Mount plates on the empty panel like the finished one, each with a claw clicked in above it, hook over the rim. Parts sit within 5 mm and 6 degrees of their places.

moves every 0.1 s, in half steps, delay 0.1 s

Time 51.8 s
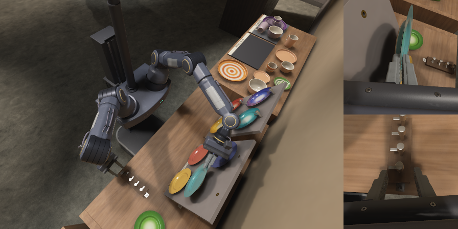C559 R438764302558574466449500414043e438654300 L549684290462563432410493543004e533635399

L515488485491508488500
L504494497
hold
hold
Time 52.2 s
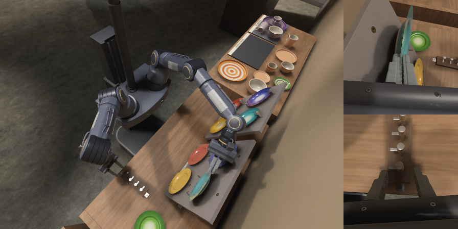C559 R438764302558574466449500414043e438654300 L552682286464563431412502548004e535641396

hold
hold
L500496504
R501500503
hold
R500498504
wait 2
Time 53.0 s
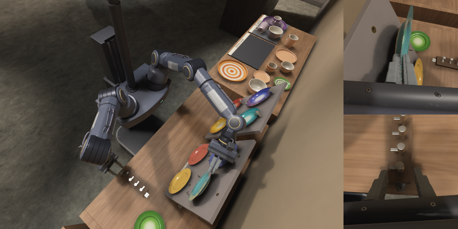C559 R439764302558574466449500414043e438654300 L552682287464563431412502548004e535641396

L506510501
L511524497497500501500
L507530499
L500526504
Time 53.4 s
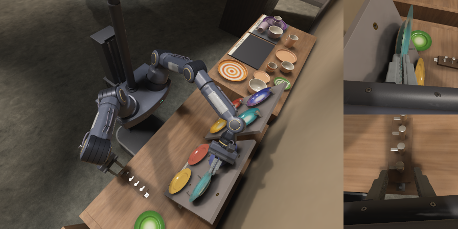C559 R439764302558574466449500414043e438654300 L553686286463562431412502548004e536643395

L495522509
L493518510
L494510506
hold
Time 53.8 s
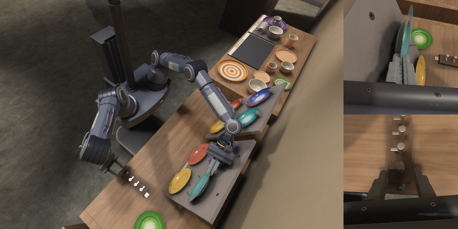C559 R439764302558574466449500414043e438654300 L553691287464562431412502548004e536643396

hold
hold
R514510496500496500486 L500498504500500500513
R524522490500494500500 L501498503500498500500
R529528488500494500500 L505498498502492501500
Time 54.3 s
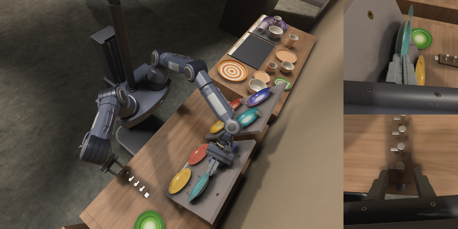C559 R439765302558574466450500414043e439654300 L552691287464562431412502548004e536643396

R523526492499496502500 L509500496504482500500
R520526493 L513502493507476499500
R514522494500498500500 L514502494510472498500
R508514498 L515504492510470498500
